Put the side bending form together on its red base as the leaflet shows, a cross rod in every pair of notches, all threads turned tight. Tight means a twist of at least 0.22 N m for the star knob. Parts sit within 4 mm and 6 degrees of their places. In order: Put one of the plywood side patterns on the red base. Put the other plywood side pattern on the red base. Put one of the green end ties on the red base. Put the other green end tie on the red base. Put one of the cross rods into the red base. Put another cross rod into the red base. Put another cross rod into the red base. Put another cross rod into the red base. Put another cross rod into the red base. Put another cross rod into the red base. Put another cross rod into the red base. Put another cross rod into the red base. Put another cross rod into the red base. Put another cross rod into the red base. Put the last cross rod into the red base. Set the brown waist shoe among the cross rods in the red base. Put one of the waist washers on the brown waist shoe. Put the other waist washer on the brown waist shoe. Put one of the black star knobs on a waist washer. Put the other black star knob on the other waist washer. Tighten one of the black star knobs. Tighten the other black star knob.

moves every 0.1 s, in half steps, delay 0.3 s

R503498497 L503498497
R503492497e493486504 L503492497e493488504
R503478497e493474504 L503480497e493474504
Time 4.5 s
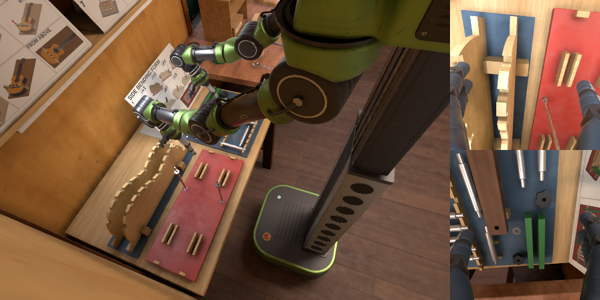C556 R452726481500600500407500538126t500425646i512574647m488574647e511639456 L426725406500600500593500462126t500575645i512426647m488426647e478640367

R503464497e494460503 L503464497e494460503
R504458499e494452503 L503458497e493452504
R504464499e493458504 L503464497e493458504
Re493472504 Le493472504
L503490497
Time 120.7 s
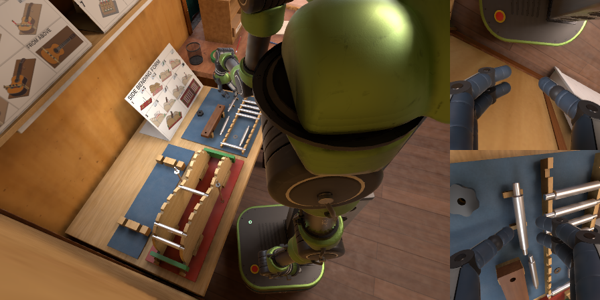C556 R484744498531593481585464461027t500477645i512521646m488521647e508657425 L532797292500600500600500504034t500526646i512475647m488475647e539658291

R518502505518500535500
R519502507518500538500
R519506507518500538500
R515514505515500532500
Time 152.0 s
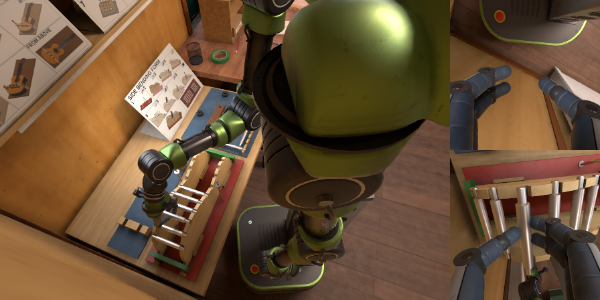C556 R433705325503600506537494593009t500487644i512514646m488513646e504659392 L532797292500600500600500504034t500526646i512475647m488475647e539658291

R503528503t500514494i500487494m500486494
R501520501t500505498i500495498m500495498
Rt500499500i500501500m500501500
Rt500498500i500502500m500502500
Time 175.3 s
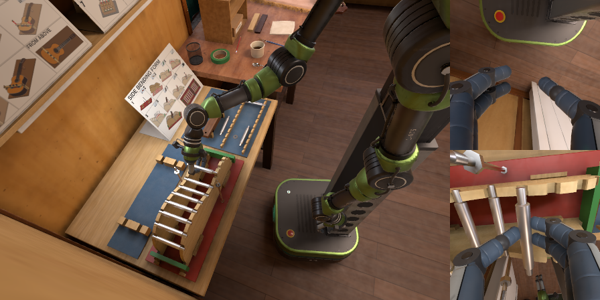C556 R453716375500600500537500593009t500487644i512513646m488513646e538645426 L585797336500600500600500491034t500526646i512475647m488475647e592658334

hold
R503498503
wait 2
R500510500499500499500
R499524501499500496500
R499532501
R499534501
R500530500
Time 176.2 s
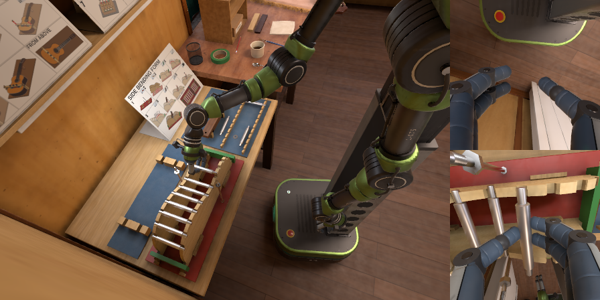C556 R453716375500600500537500593009t500487644i512513646m488513646e537645426 L585797336500600500600500491034t500526646i512475647m488475647e592658334

R501528501t500515493i500486495m500485494
Rt500505498i500495498m500495498
R503510500t500499500i500501500m500501500
Rt500498500i500502500m500502500
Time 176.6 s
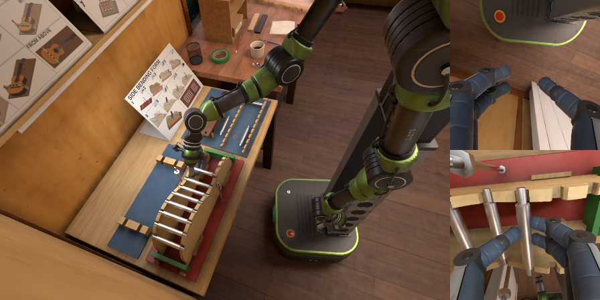C556 R452722375502600499537500593009t500487644i512513646m488513646e534643425 L585797336500600500600500491034t500526646i512475647m488475647e592658334

Rt500497500i500503500m500503500
Ri500503500m500503500
Rt500498500
Ri500502500m500502500
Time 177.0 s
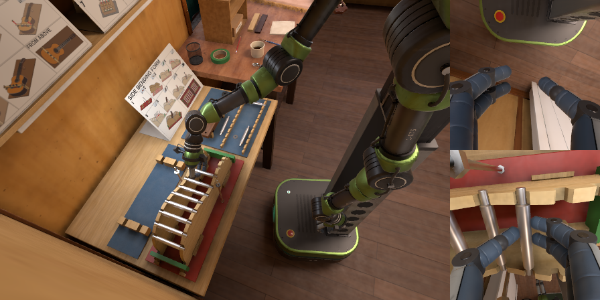C556 R452724375502600499537500593014t500484644i512515646m488515646e534643425 L585797336500600500600500491034t500526646i512475647m488475647e592658334

Rt500498501i500502500m500502500
Rt500498501
Rt500498501
Rt500498500m500501500
hold
Rt500499500
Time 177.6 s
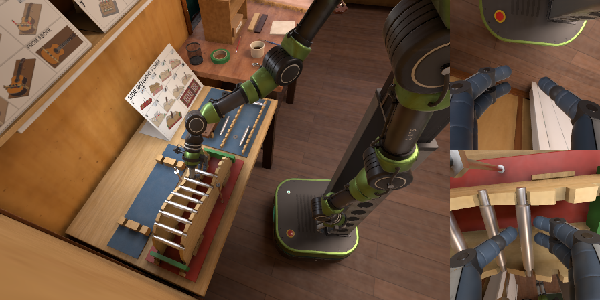C556 R453724375502600499537500593022t500480645i512519646m488519646e534643425 L585797336500600500600500491034t500526646i512475647m488475647e592658334

hold
R501496501
R501484501
R501470504t500495500i500505500m500505500
R505450512t500487500i500513500m500513500
R510440529t500479500i500521500m500521500
R521450562t500474500i500526500m500526500
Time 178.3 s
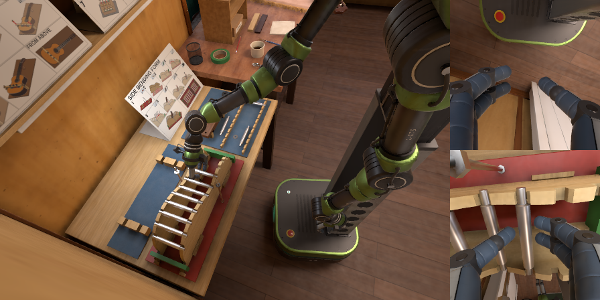C556 R452722375501600499537500593024t500479645i512520646m488520646e534643425 L585797336500600500600500491034t500526646i512475647m488475647e592658334

R531470596t500472500i500529500m500528500
R538490622500502500500t500472500i500529500m500526500
R541500635t500475500i500525500m500525500
R541506638m500516500
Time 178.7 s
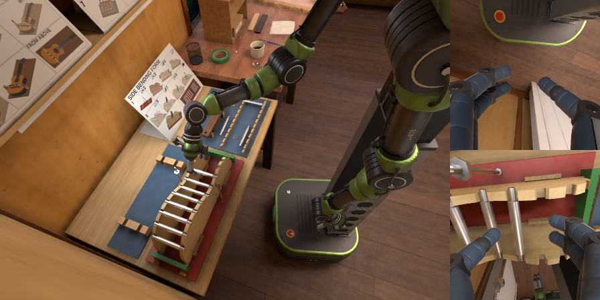C556 R454715382501600499537500593077t500452646i512546647m488546647e540648430 L585797335500600500600500491034t500526646i512475647m488475647e592658334

R541512638501502501500t500490499i500511499m500512499
R540526634
R539540629t500498500i500503500
R539554624501502499500
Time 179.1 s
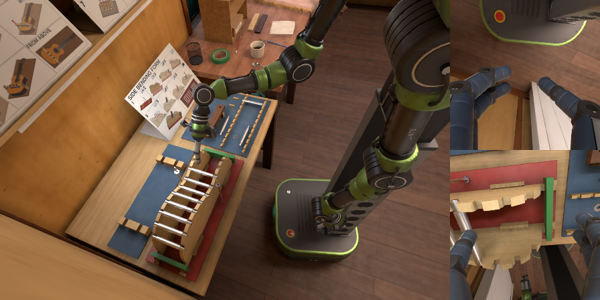C556 R460715403501600499538501593126t500427646i512571647m488571647e551654439 L585797336500600500600500491034t500526646i512475647m488475647e592658334

R536564621
R537572618503504500500
R537574618
R535574616501502501500
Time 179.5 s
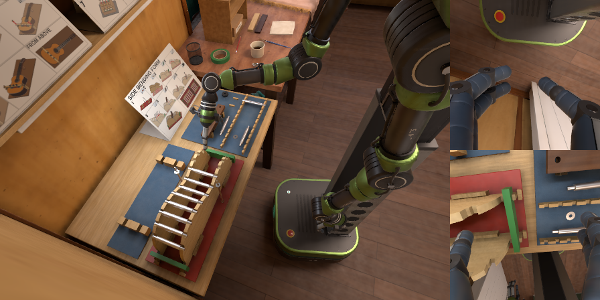C556 R466723423501600499539501592126t500425646i512574647m488574646e558657445 L585797336500600500600500491034t500526646i512475647m488475647e592658334

R537574615
R536572611501502501500
R533566605
R526552585
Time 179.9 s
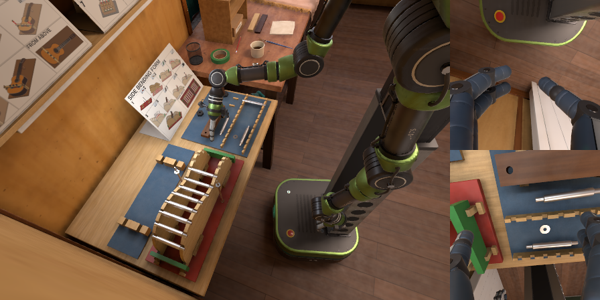C556 R471735442500600499540501592126t500425646i512574647m488574646e561657449 L585797336500600500600500491034t500526646i512475647m488475647e592658334

R520538560
R512522535
hold
hold
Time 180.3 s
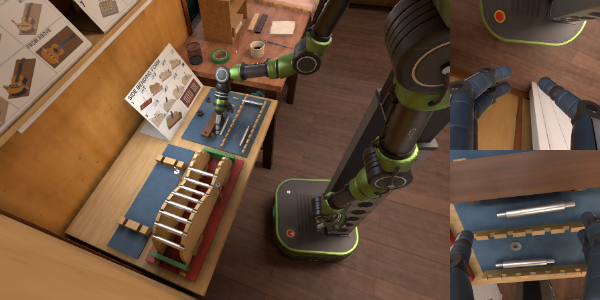C556 R475744457500600500541501591126t500425646i512574647m488574646e561657453 L585797336500600500600500491034t500526646i512475647m488475647e592658334

hold
hold
hold
hold
hold
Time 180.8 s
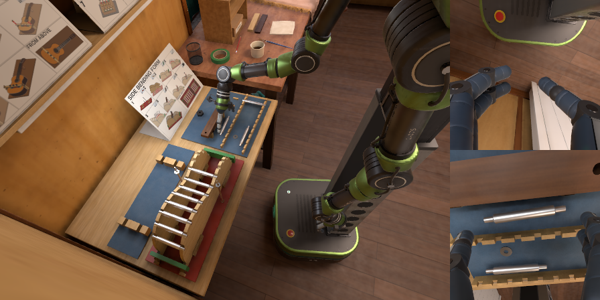C556 R476745459500600500541500591126t500425646i512574647m488574646e560657453 L585797336500600500600500491034t500526646i512475647m488475647e592658334

R501498499
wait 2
R500510497500504500500
R499522496500506500500
R499536496
R500544497
R500544500
R503536500
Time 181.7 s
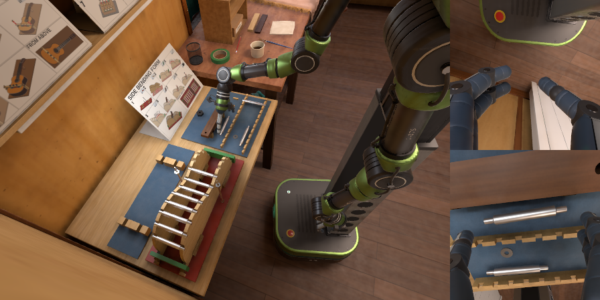C556 R476748458500600500542500591126t500425646i512574647m488574646e559657453 L585797336500600500600500491034t500526646i512475647m488475647e592658334

R501522499
R503510500
hold
hold
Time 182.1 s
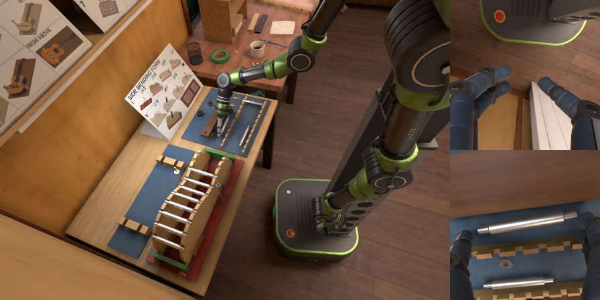C556 R475754458500600500543500590126t500425646i512574647m488574646e555655454 L585797336500600500600500491034t500526646i512475647m488475647e592658334

hold
R500502500
R501506501
Rt500503500i500499500m500499500
Rt500505502i500496502m500496502
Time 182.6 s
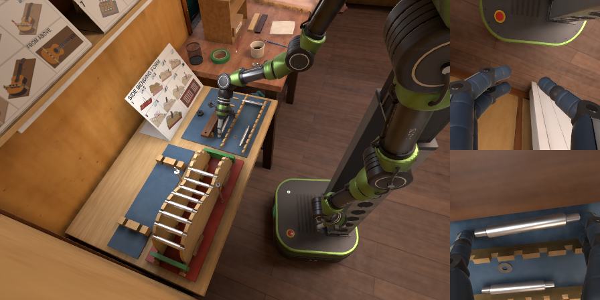C556 R476755458500600500543500590126t500425646i512574647m488574646e555655455 L585797336500600500600500491034t500526646i512475647m488475647e592658334

R500500500499500499500t500510504i500492503m500491503
Rt500515505i500487504m500487504
R503494500t500514504
R503484500i500488503m500493502
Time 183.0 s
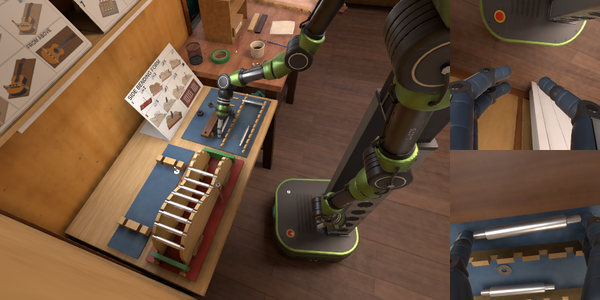C556 R476756458500600500543500590126t500427646i512574647m488573647e554655455 L585797336500600500600500491034t500526646i512475647m488475647e592658334

R502464496500496500500i500486504m500496501
R501440489499492501500t500508502m500496501
R500430476499482501500i500484504
R498434459500470500500
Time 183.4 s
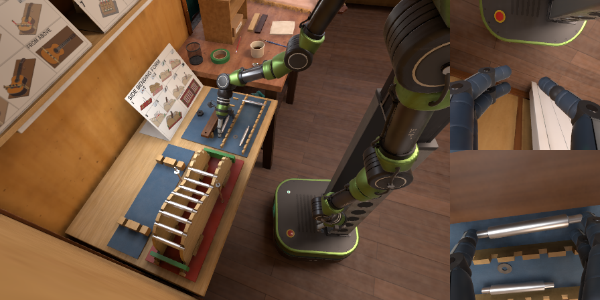C556 R476755458501600500543500590119t500432648i512574647m488563650e555655455 L585797336500600500600500491034t500526646i512475647m488475647e592658334

R494444446500460500500
R492456437500454500500
R492462434500450500500
R492466434500450500500
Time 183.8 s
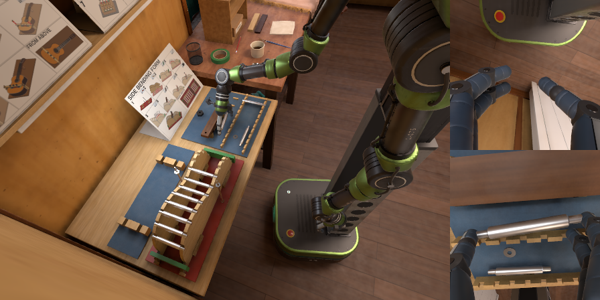C556 R475745454500600499533501594118t500431648i512573647m488560651e558656452 L585797336500600500600500491034t500526646i512475647m488475647e592658334

R492466434500450500500
R492466434500450500500
R492466434500450500500
R493466433500450500500
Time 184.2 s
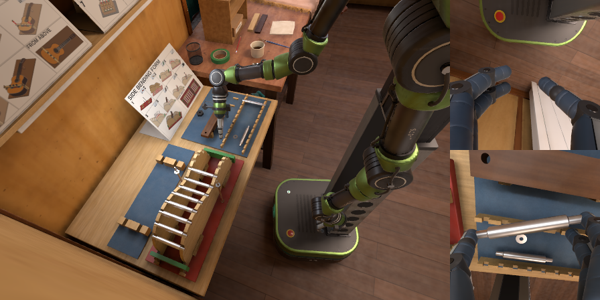C556 R474739446500600500510500599118t500431648i512572647m488560651e556656451 L585797336500600500600500491034t500526646i512475647m488475647e592658334

R491468433500450500500
R491468433500450500500
R492468434499452499500
R492466434499452499500
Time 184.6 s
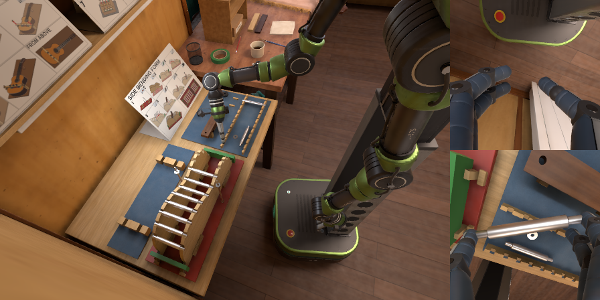C556 R472734434500600500480500598118t500431647i512572647m488560651e551654447 L585797336500600500600500491034t500526646i512475647m488475647e592658334

R492466434500452500500
R492466434500450500500t500509502i500484504
R493468433500450500500
R492466434500450500500
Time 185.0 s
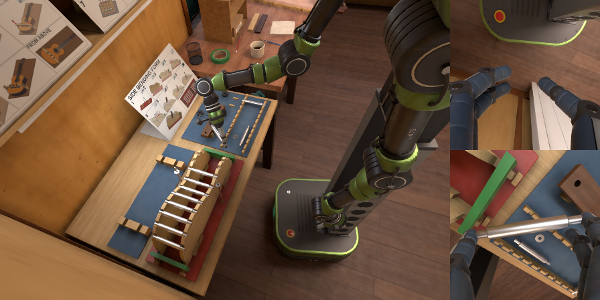C556 R470729423500600500454500589118t500431647i512572647m488560651e545652444 L585797336500600500600500491034t500526646i512475647m488475647e592658334

R492466434500450500500
R492466434499450499500
R493468436499452499500
R493474439499454499500
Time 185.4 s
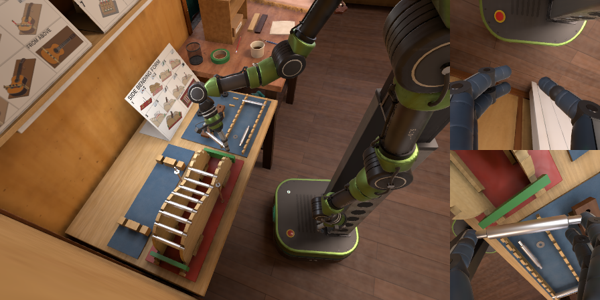C556 R469724413500600500432499573118t500431647i512572647m488560651e539649439 L585797336500600500600500491034t500526646i512475647m488475647e592658334

R495488450500462500500
R496508466499474501500
R500518482
hold
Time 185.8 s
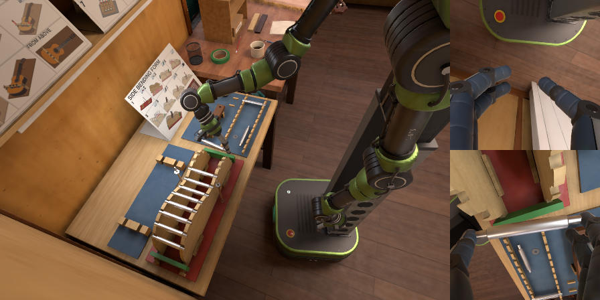C556 R467719403500600500415500553118t500431647i512572647m488560651e533644433 L585797336500600500600500491034t500526646i512475647m488475647e592658334

R500506497500496500500
R503502500500498500500
hold
hold
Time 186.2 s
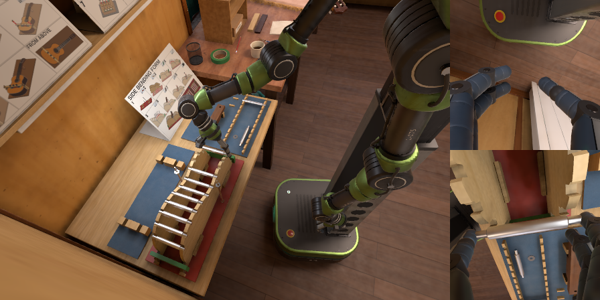C556 R467722399500600500411500545118t500431647i512572647m488560651e531642431 L585797336500600500600500491034t500526646i512475647m488475647e592658334

hold
R501498501
hold
R503498503
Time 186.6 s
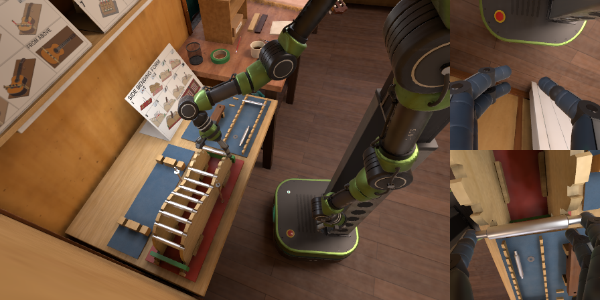C556 R467722399500600500411500545118t500431647i512572647m488560651e531642431 L585797336500600500600500491034t500526646i512475647m488475647e592658334

hold
Ri500483505
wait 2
R500510500
R497522500499500499500
R497530500
R499532501
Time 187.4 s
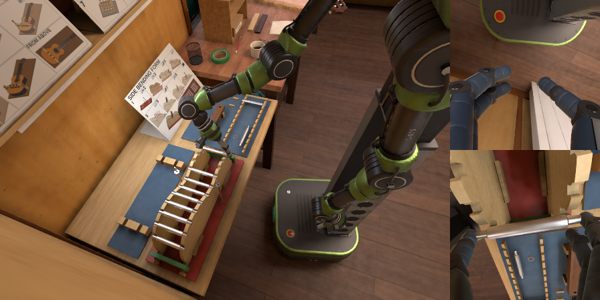C556 R467722400500600500411500545118t500431647i512572647m488560651e531642431 L585797336500600500600500491034t500526646i512475647m488475647e592658334

R501530501
R503526503t500507502i500487504
R501516501t500502501i500496502
R503508500500500500500t500499500i500501500m500501500
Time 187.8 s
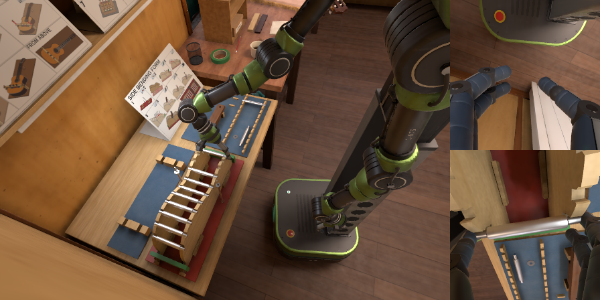C556 R466728399501600499411501545118t500431647i512572647m488560651e527639430 L585797336500600500600500491034t500526646i512475647m488475647e592658334

R503502500t500498500m500502500
hold
hold
hold
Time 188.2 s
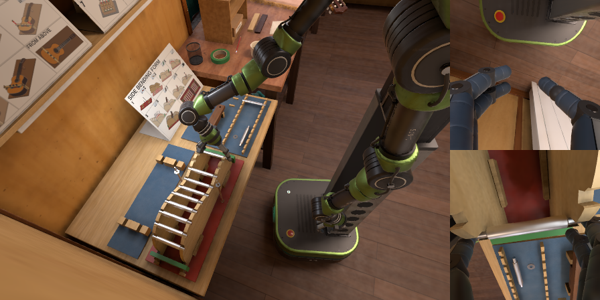C556 R466730400501600499411501545122t500428647i512574647m488562651e525638430 L585797336500600500600500491034t500526646i512475647m488475647e592658334

R501484501
R501468501
R503442503498502504500
R507428507498504510500t500501499i500496500m500507496
R517438528496512517500t500509499i500488500m500499496
R530460551495522521500t500509499
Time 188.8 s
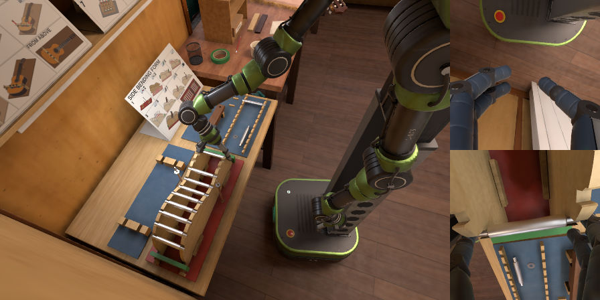C556 R466727400501600499411501545122t500428647i512573647m488562651e528640430 L585797336500600500600500491034t500526646i512475647m488475647e592658334

R543486577495534515500t500510499i500489499m500493498
R551502595495542507500t500510499i500490499m500490499
R553512606499548499500t500511500i500489500m500489500
R554516607499550493500t500512500i500488500m500488500
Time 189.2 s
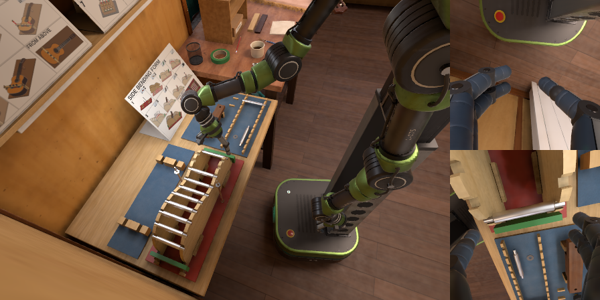C556 R468718404492600497414495551108t500436646i512562647m488561647e542650437 L585797336500600500600500491034t500526646i512475647m488475647e592658334

R553518609501550489500t500512500i500487500m500488500
R554518607499550487500t500511500i500488500m500488500
R554518607501550489500t500512500i500488500m500488500
R554518607499550490500t500512500i500488500m500488500
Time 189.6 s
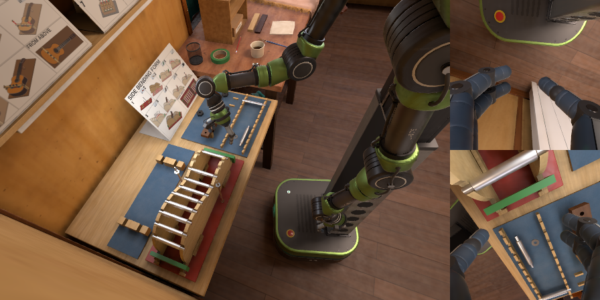C556 R476720420492600498430496571083t500449646i512549647m488549647e555655444 L585797336500600500600500491034t500526646i512475647m488475647e592658334

R555520609500550492500t500512500i500488500m500488500
R557520610500550494500t500512500i500488500m500488500
R557520610502550496500t500512500i500488500m500488500
R557518610501552499500t500503500i500498500m500498500
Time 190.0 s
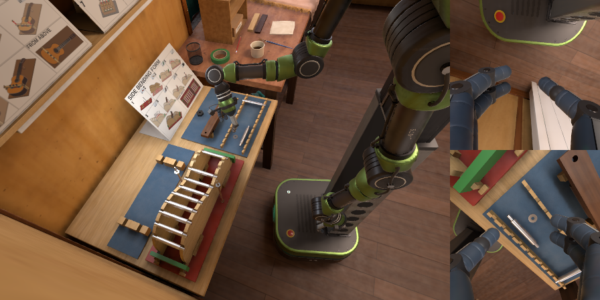C556 R484723437498600499452500588055t500463646i512535647m488535647e564658448 L585797336500600500600500491034t500526646i512475647m488475647e592658334

R555518609501552499500t500507498i500495499m500495499
R557520610501552499500t500502500i500499500m500499500
R557520610503552500500t500507498i500495499m500495499
R557520610503552500500t500501501i500498501m500498501
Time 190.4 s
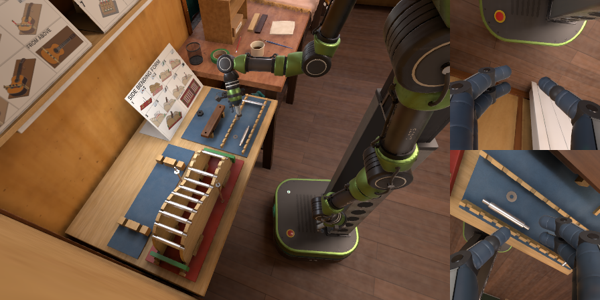C556 R493726455500600499478501598035t500473646i512525647m488525647e572659450 L585797336500600500600500491034t500526646i512475647m488475647e592658334

R557520610503550500500t500503500i500498500m500498500
R554518610503550500500t500507499i500494499m500494499
R553520606501550499500t500500501i500499500m500499500
R550522597501546499500
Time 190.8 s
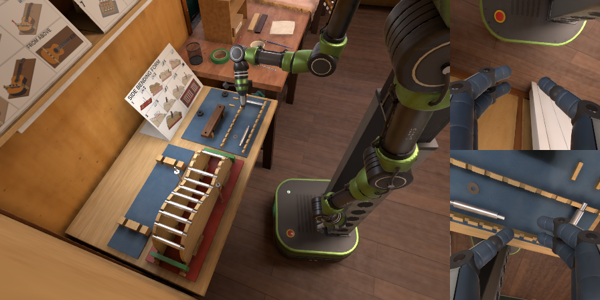C556 R501730472500600499507501600027t500478645i512522646m488522646e578660450 L585797336500600500600500491034t500526646i512475647m488475647e592658334

R539528573500534500500t500496501
R525532548503522500500
R513526523m500501500
hold
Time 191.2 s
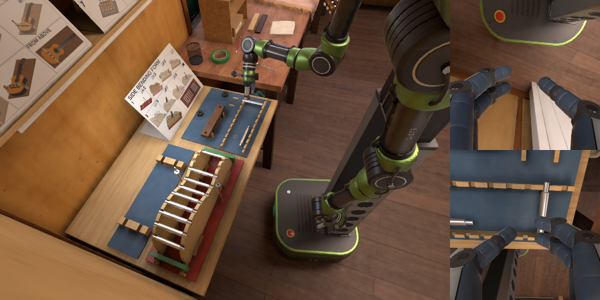C556 R509733489500600499532501595024t500479646i512520646m488520646e579660451 L585797336500600500600500491034t500526646i512475647m488475647e592658334

hold
R500500500500500500500
R501500499
hold
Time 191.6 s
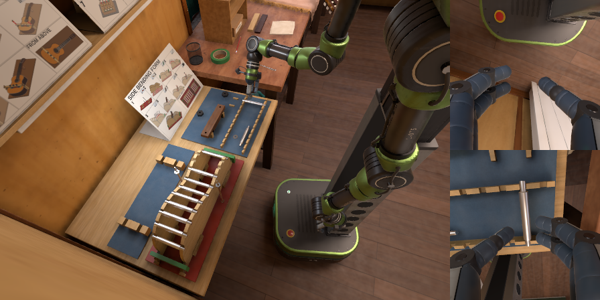C556 R512737493500600500539500592026t500478646i512521646m488521647e579660452 L585797336500600500600500491034t500526646i512475647m488475647e592658334

hold
R500510500
R499522499
R496544498
R496562498500502500500
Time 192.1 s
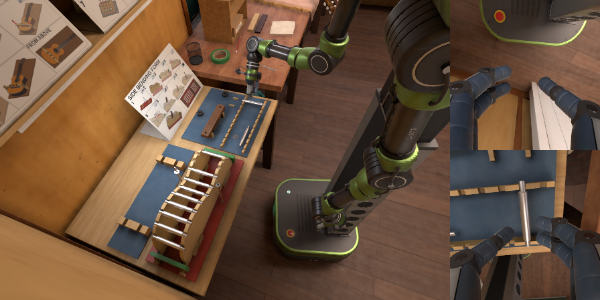C556 R512737493500600500539500592026t500478646i512521646m488521647e578660452 L585797336500600500600500491034t500526646i512475647m488475647e592658334

R497568500
R499564499
R500550500
R501536499
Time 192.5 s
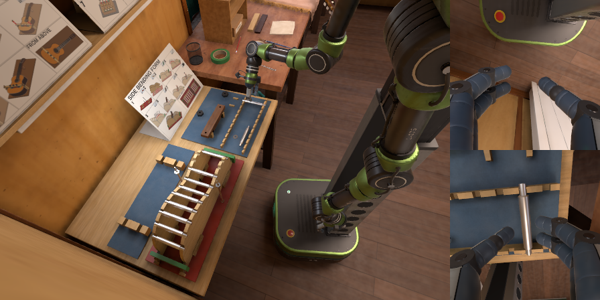C556 R511744493500600500539500592026t500478646i512521646m488521647e577660453 L585797336500600500600500491034t500526646i512475647m488475647e592658334

R501522499
hold
hold
hold
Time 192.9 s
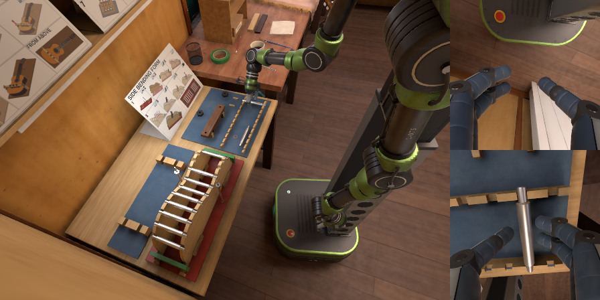C556 R511753493500600500540500592026t500478646i512521646m488521647e574659456 L585797336500600500600500491034t500526646i512475647m488475647e592658334

hold
hold
hold
R500498497
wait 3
Rt500504500i500496500m500496500
Rt500505500i500490500m500490500
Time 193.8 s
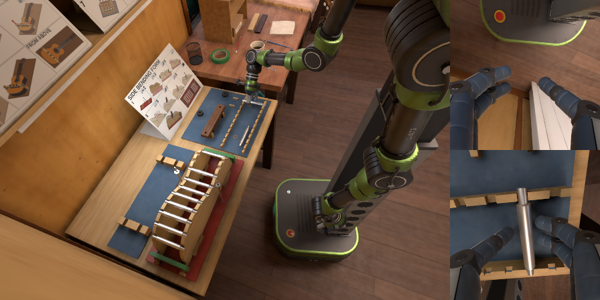C556 R510753493500600500540500592026t500478646i512521646m488521647e574659456 L585797336500600500600500491034t500526646i512475647m488475647e592658334

Rt500505500i500495500m500493500
Rt500505500i500495500m500495500
Rt500505500i500500499m500500499
Rt500502499i500497499m500497499
Rt500508496i500492497m500491497
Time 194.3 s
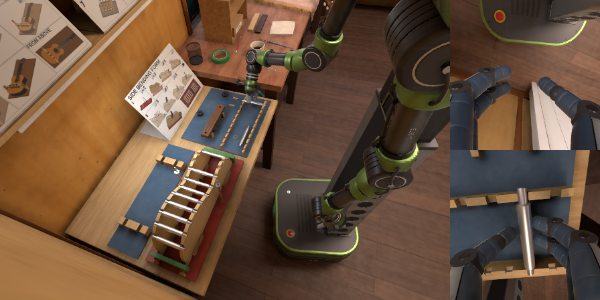C556 R511753493500600500540500592016t500483646i512516647m488516647e574659456 L585797336500600500600500491034t500526646i512475647m488475647e592658334

Rt500515493i500485495m500485495
R500496500t500520490i500482492m500481492
R500484500t500519490i500481492m500481492
R497470494t500519490m500481492
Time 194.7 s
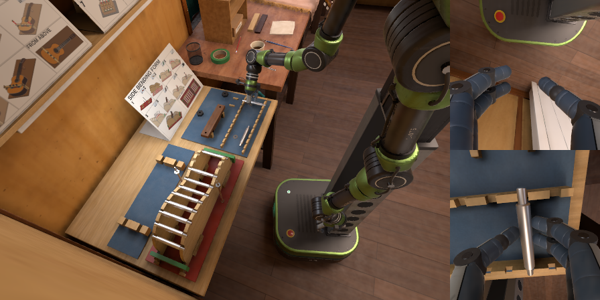C556 R511753493500600500540500592011t500486644i512515646m488515647e574659456 L585797336500600500600500491034t500526646i512475647m488475647e592658334

R490456474
R477446448
R462446416t500519490i500481492m500480491
R449448393500498500500
